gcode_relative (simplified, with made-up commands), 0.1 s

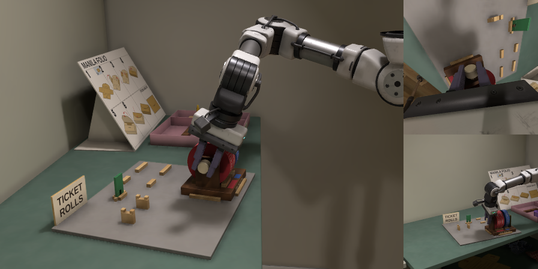R 641 250 87, 37 -4 -93, 93 4 37, 26. Camera 332 1039 429, 35 -89 -30, -93 -36 -2

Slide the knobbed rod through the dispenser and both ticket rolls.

G91 G1 X0.2 Y-0.2 Z0.9 A-0.2 B4.2 C-0.3 S19.3
